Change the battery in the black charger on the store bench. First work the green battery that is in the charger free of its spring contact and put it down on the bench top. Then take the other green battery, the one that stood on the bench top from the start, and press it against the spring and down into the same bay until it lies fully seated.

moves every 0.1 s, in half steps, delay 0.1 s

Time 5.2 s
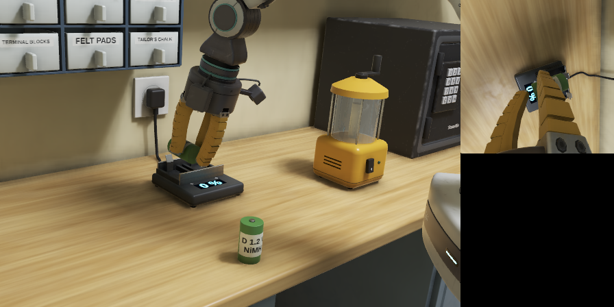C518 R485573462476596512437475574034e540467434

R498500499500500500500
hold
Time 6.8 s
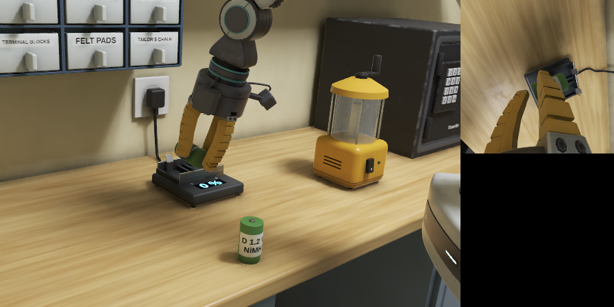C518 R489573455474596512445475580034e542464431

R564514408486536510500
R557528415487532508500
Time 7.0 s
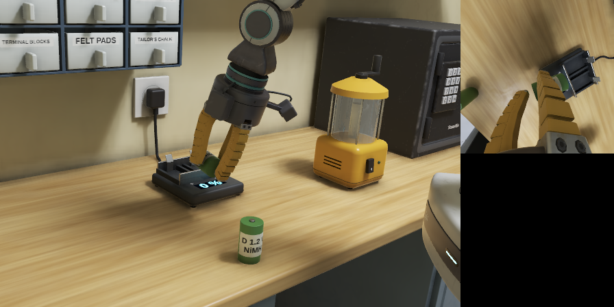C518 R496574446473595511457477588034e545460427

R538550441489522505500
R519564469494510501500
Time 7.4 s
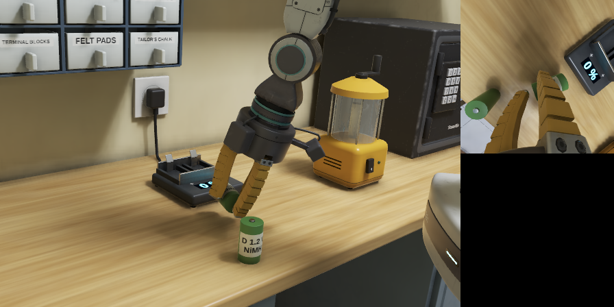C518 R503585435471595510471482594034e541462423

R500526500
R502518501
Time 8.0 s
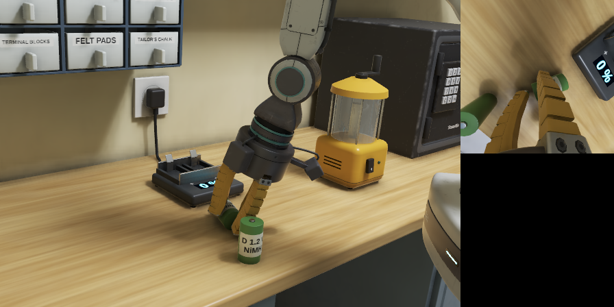C518 R503590435470595510471481594034e536468424

R500500500500500500527
R500498500
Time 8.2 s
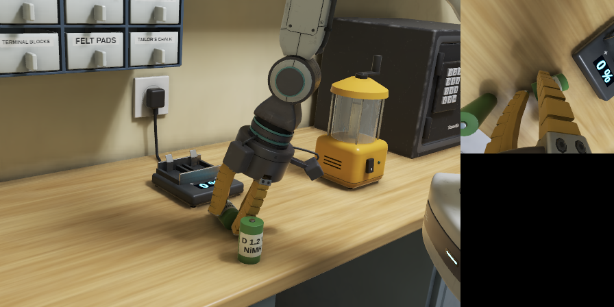C518 R503590435470595510471481594034e536468424

hold
R499496502
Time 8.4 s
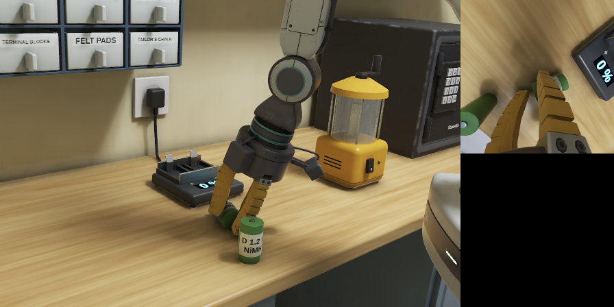C518 R503590435470595510471481594034e536468424

hold
hold
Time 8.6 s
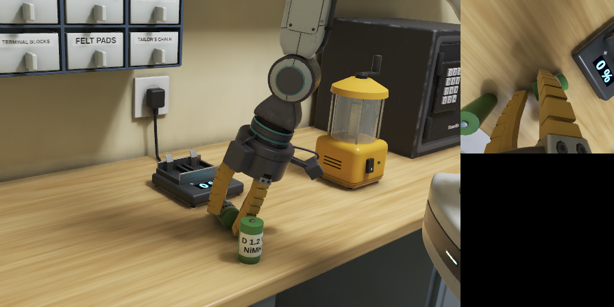C518 R503590435470595510471481594042e536468424

hold
hold
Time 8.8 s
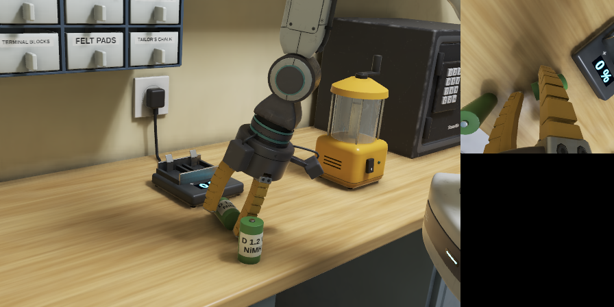C518 R503590435470595510471481594058e536467424

hold
hold
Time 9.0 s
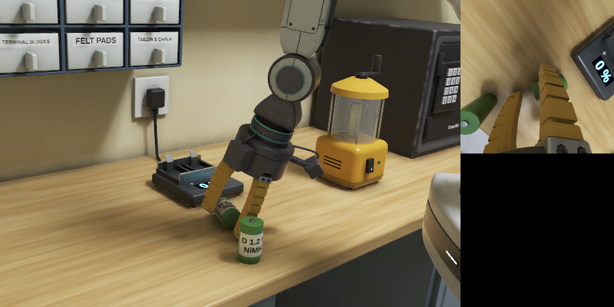C518 R503590435470595510471481594058e536467424

R502478501500502500500
R500454500499506502516
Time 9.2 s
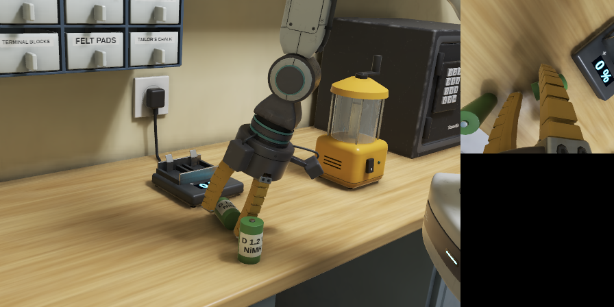C518 R503590435470595510471481594058e536467424

R500426500498510506500
R501412498495514507500
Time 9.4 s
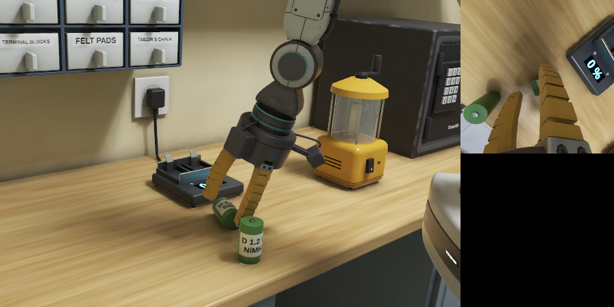C518 R503583435469595510474482595058e539464423

R507414490490532508500
R511428481481550506500
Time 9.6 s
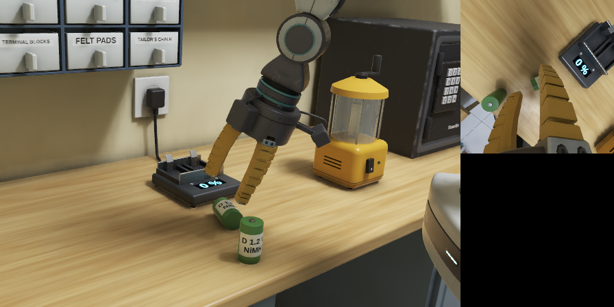C518 R504573435467594511481483597059e547457421

R514452473477560506500
R514474469473564503500
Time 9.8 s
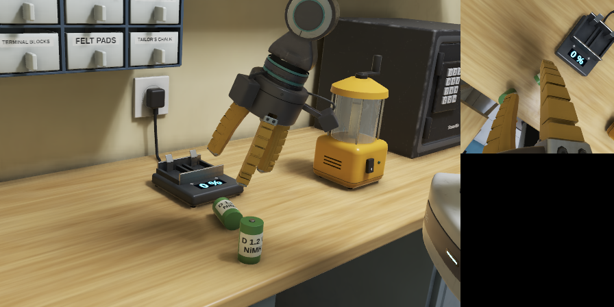C518 R505566432467594510502490599074e554452418

R516490467472566502500
R513496468473568501500
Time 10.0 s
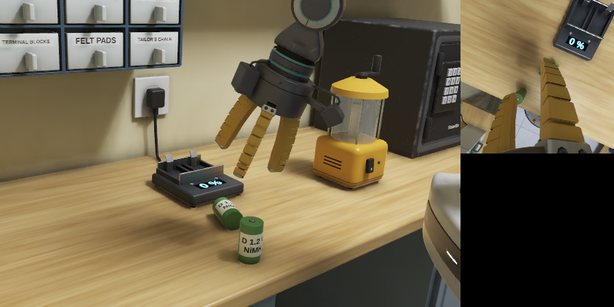C518 R507564429468594509526500597075e557449415

R510500468473568501500
R508502467474568502500
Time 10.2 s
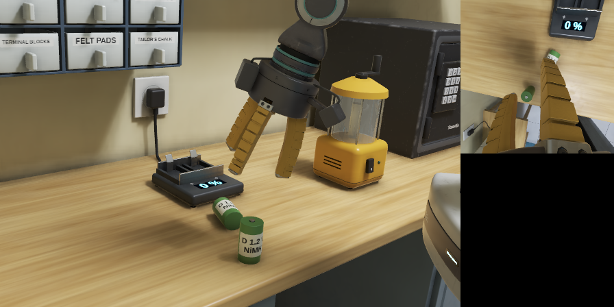C518 R508564425470595507549509587075e558448414

R507504466476568500500
R504506466476568500500
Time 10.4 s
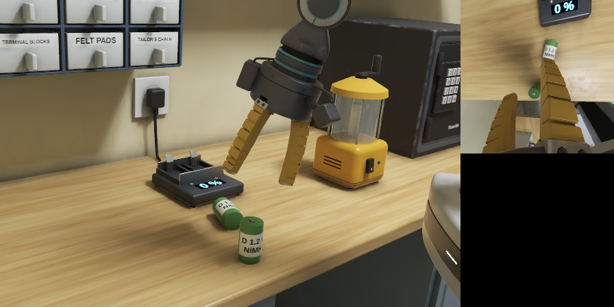C518 R509564422471595506569517571075e559448413

R502510470477568498500
R500512468477568498500
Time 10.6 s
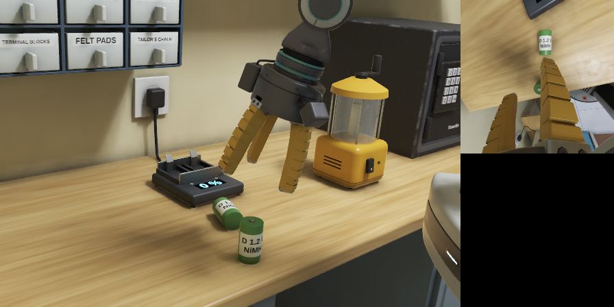C518 R510565419472596505584522550075e558448411

R497512469480566498500
R498512472480562498500
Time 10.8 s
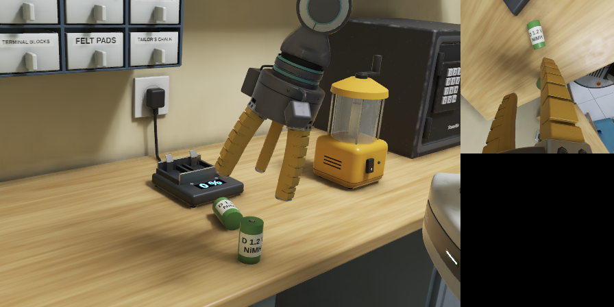C518 R510566415474596503594525525075e557449410

R499510477485548497500
R500506486491532499500
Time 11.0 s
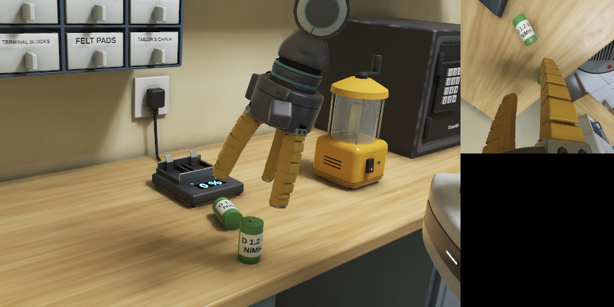C518 R510568413475597502597525503075e555450409

R500502493496516499500
R499502497
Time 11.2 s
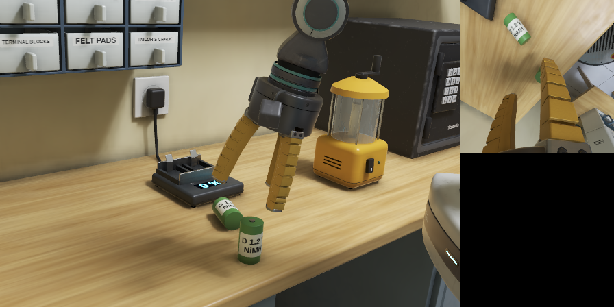C518 R510568411476597502597524493075e555450408

hold
hold
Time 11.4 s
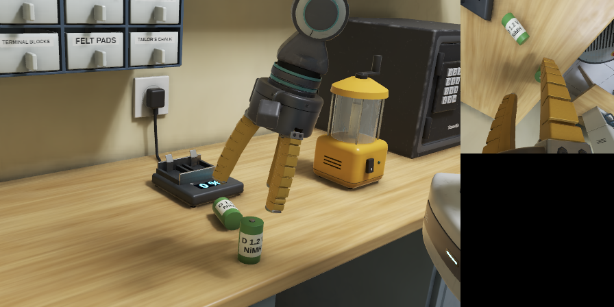C518 R510568411476597502597524492075e554450408

R496520502502500508500
R492540504501500516500
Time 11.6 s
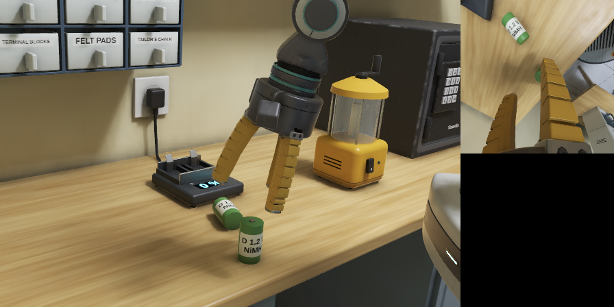C518 R509569411475597502597525492075e554450408

R491552506500502517500
R491550506500502517500
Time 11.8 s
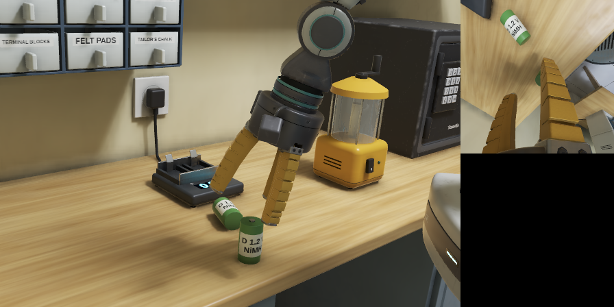C518 R508574412470595503595531492075e551452408

R492542504501500516500
R491530503501500513460
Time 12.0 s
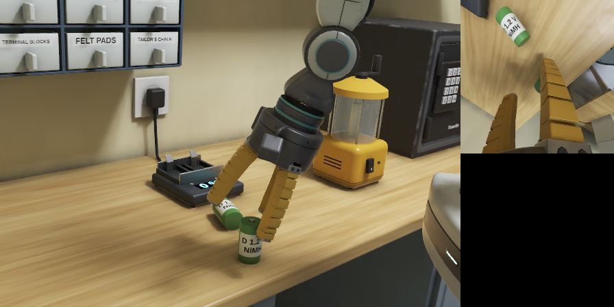C518 R508579412464593503593536491075e545456409

R493518503502500508460
R496510502501500503460
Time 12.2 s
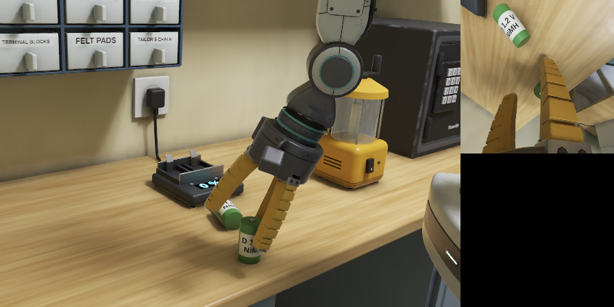C518 R506582412460592503591540492075e541460409

hold
R500500500500500500460
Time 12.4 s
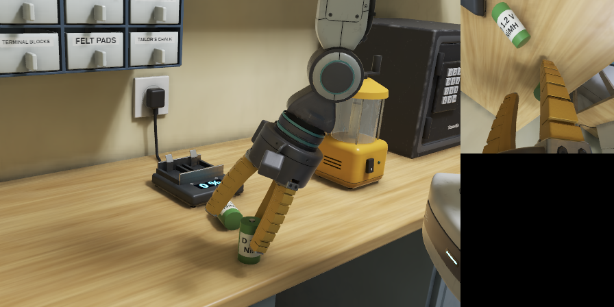C518 R506583412459591504591541492067e539461410

R500500500500500500460
R499500502500500500460
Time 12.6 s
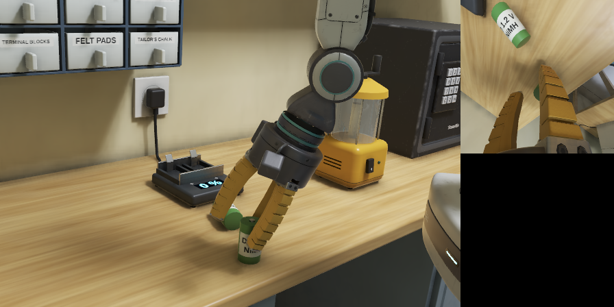C518 R506583412459591504591541492051e539461410

R499500502500500500460
R499500502500500500460
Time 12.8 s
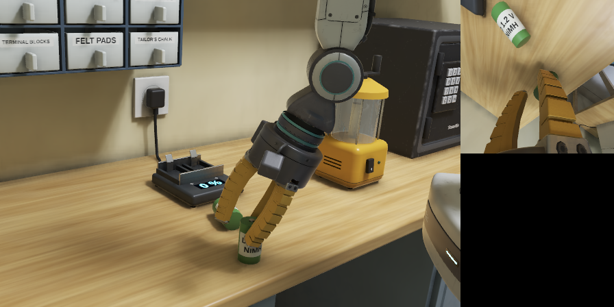C518 R506583412459591504591541492039e539461409

hold
hold
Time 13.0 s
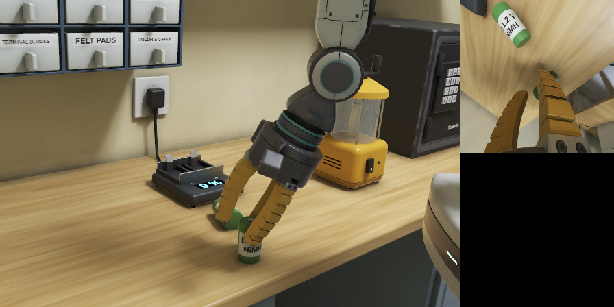C518 R506582412459591504591541492037e539461409

R502502501
hold
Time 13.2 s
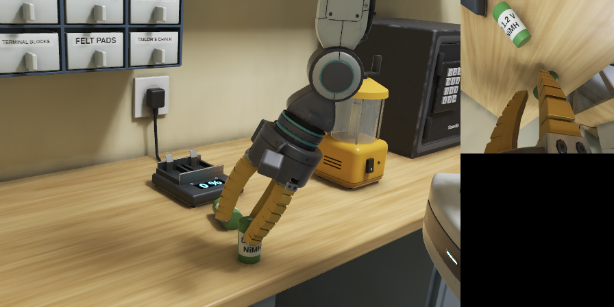C518 R506582412459591504591541492037e540461409

hold
hold
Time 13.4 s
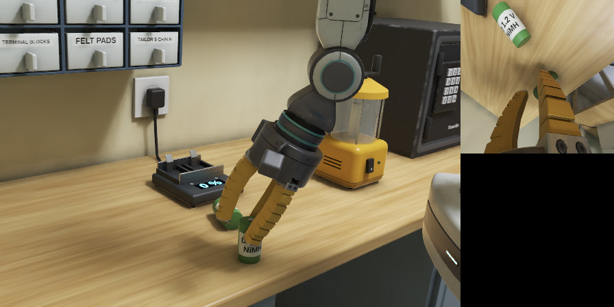C518 R506582412459591504591541492036e540461409

R494480501502496494500
R489456505502492490500
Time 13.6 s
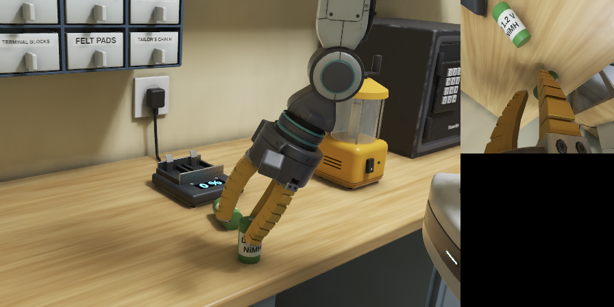C518 R506582412460591504591540492036e540461409

R491440516510476490500
R498442528517458490500
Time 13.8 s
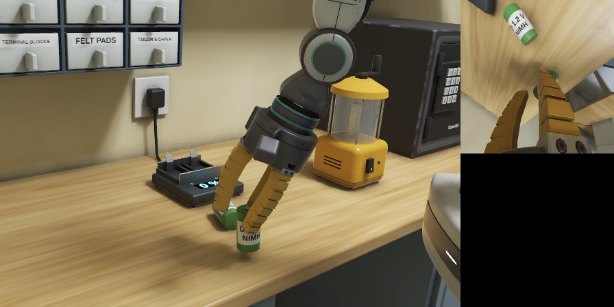C518 R505577413463593503593537497036e544457409

R506460541525444493500
R515480549529436496500
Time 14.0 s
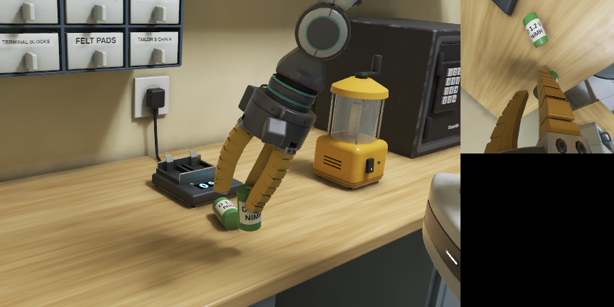C518 R505571416466594504593533517036e550453410

R520492553531434497500
R520496555533434498500
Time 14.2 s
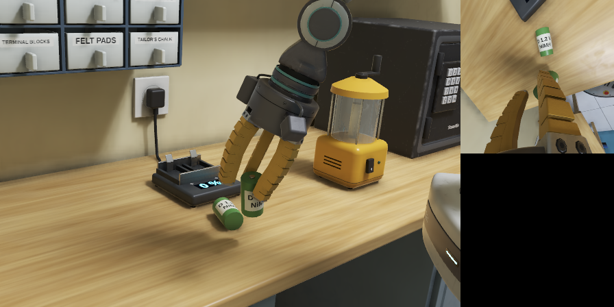C518 R507569421466594506586529542036e553451412

R522500556534432497500
R523502555534432497500
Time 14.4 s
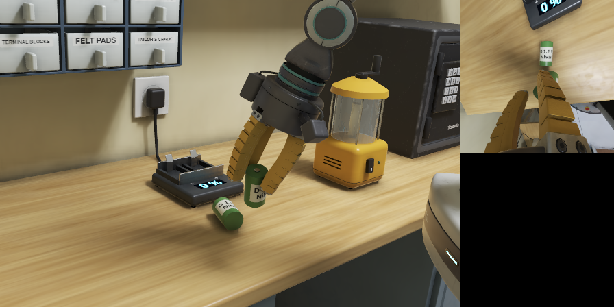C518 R509569426464593509573522565036e554451414

R522502556535434495500
R523502558536436493500
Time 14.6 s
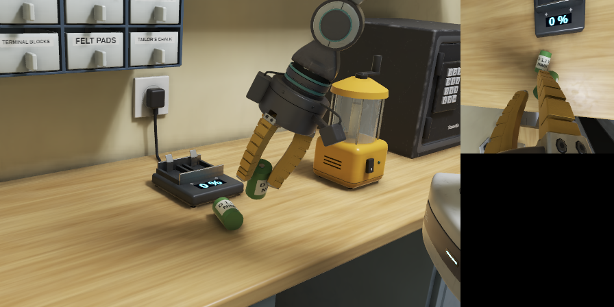C518 R511569431463592512555512583036e555451417

R526504557536436491500
R526504557537434489500
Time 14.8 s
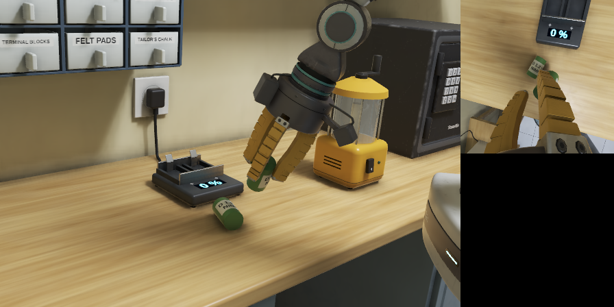C518 R514570437462591515534499594036e556451420

R523504558536434486500
R523506558536436483500
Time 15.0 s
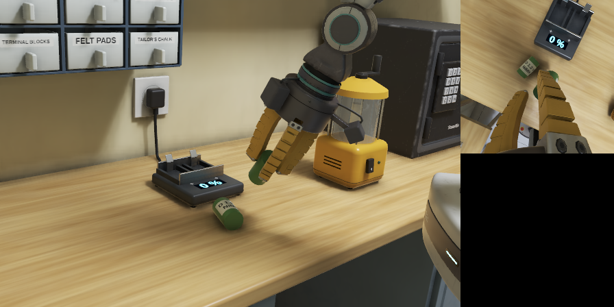C518 R517570443462591518504482598036e557451424

R523510558534436482500
R524514556534436482500
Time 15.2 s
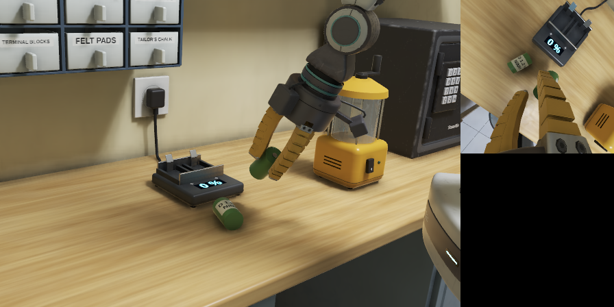C518 R518571448463591520486473595036e557452426

R524524553533442484500
R520536545527450485500
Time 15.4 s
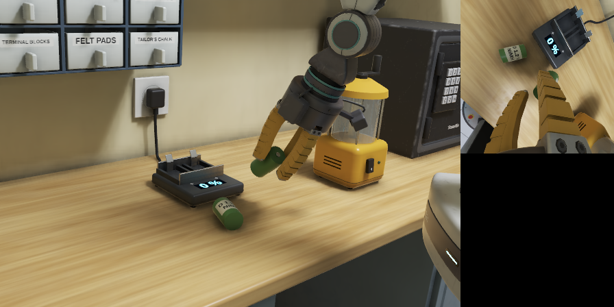C518 R521573453464590523463463585036e557453429

R512554528515470489500
R508562510505490493500
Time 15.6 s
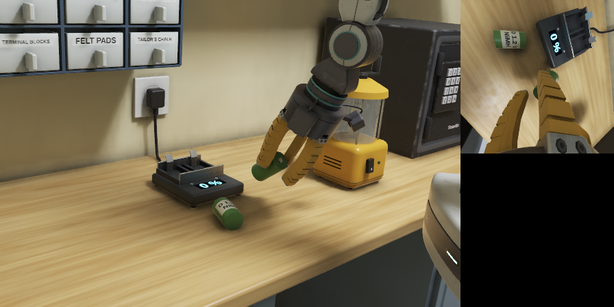C518 R522577457465590525447459574036e555456434

R512550494496498492500
R518532481492498487500
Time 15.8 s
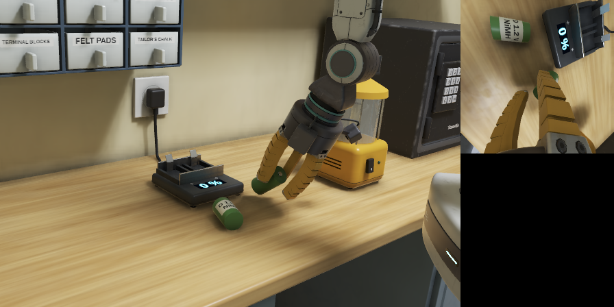C518 R523584457466591524445460573036e550461438

R519522479489498485500
R516524480487498484500
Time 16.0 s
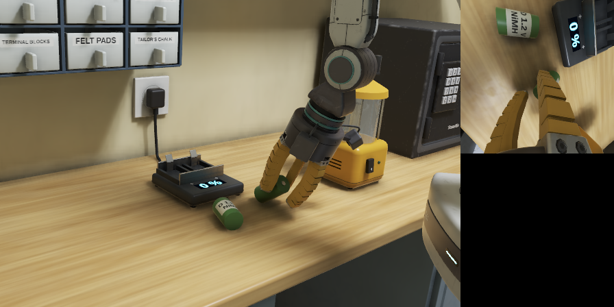C518 R525587455470593521443465574036e548464439

R512524486489500485500
R510522490490500486500
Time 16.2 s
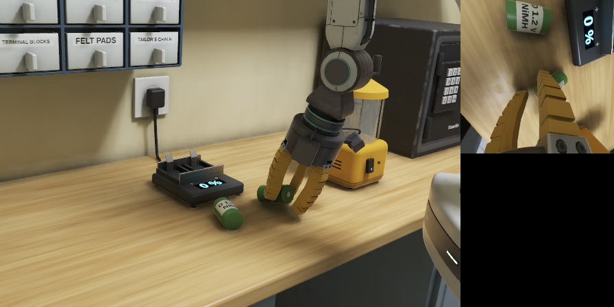C518 R527589453476595517440471575036e547464439

R505514493494500491500
hold
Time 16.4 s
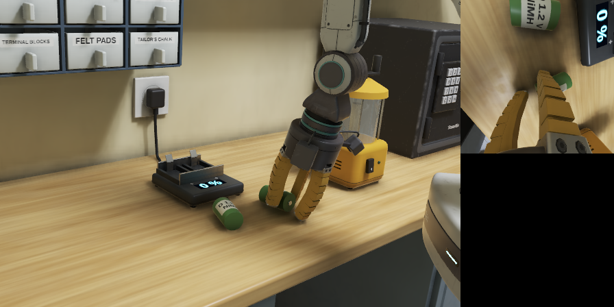C518 R528591452480597514439477576036e546466440

R500500500498500499500
hold
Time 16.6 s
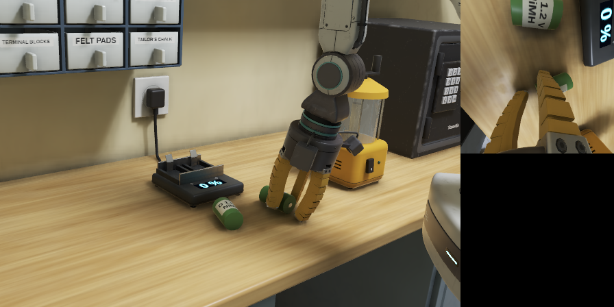C518 R528591452480597514439477576036e545466440

hold
hold
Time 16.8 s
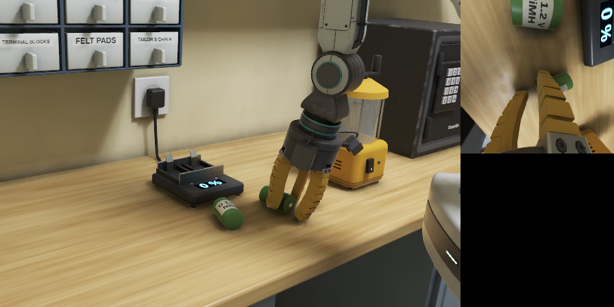C518 R528591452481597513439477576036e545466440

R499480502
R496456502
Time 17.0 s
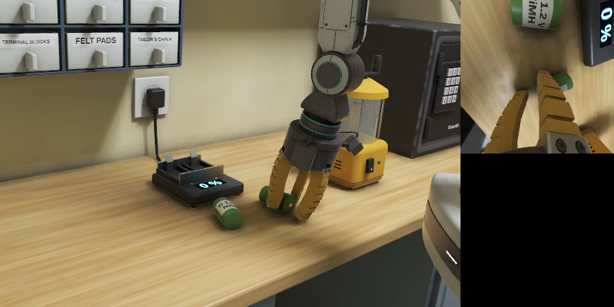C518 R528590452481597513439478576036e546465439

R484432506
R469424510501498503500
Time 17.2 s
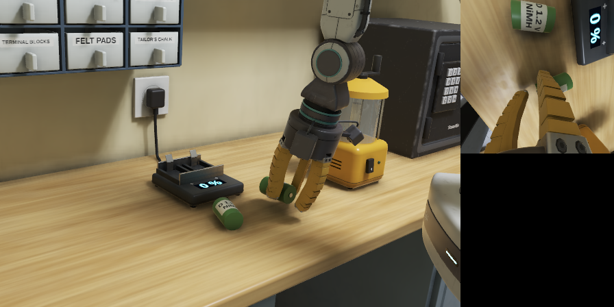C518 R527583453481597513439478576036e551459436

R444438514
R421462516501496506500
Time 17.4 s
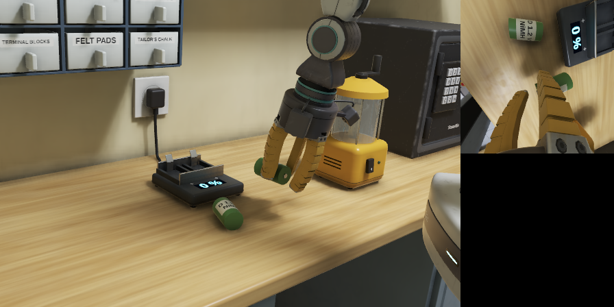C518 R523577454480597513439477575036e554457434

R405482517501496506500
R401492516503498507500
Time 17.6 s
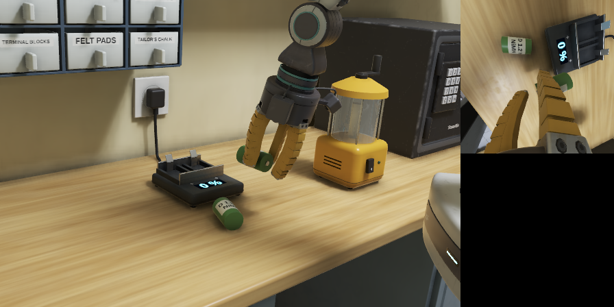C518 R514574456478597513438476575036e554456432

R402498515502498508500
R408500514
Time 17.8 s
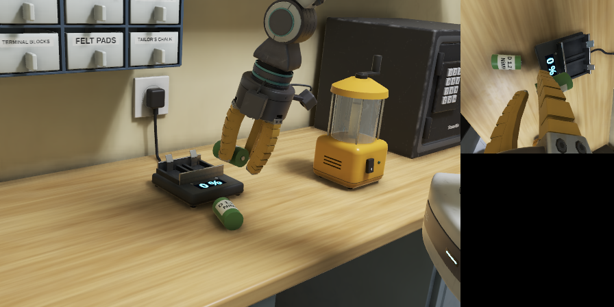C518 R504573458476596514438474574036e550458432

R426500512501500506500
R445498508501500506500
